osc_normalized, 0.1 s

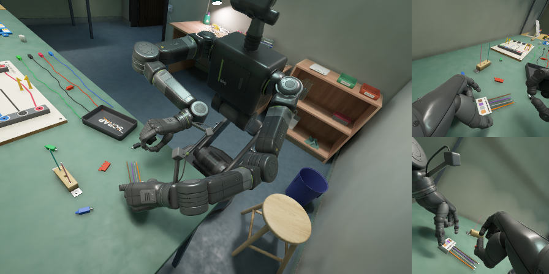R 584 53 95, 68 0 -73, 72 -20 67, 0, tips 17 37 106, 18 57 108, 6 44 75, -10 41 66, -22 39 59. L 653 111 42, -31 -60 -74, -89 45 1, 44, tips 15 -5 125, 15 -85 126, 7 -43 74, -10 -40 66, -21 -39 60. Base. Camera 859 400 597, -65 -37 -66, -66 71 24

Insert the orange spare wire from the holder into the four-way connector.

[0.000, 0.000, 0.000, 0.000, 0.000, 0.000, 1.00, 0.000, 0.000, 0.000, 0.000, 0.000, 0.000, 0.000, 0.000, 0.000, 0.000, 0.000, 0.000, 0.000, 0.000, 0.000, 0.000, 0.000, 0.000, 0.000, 0.000, 0.000, 0.04, 0.000, 0.027, -0.001, 0.000, 0.000, 0.000, 0.000, 0.000, 0.000, 0.000, 0.000, 0.000, 0.000, 0.000, 0.000, 0.000, 0.000, 0.000]
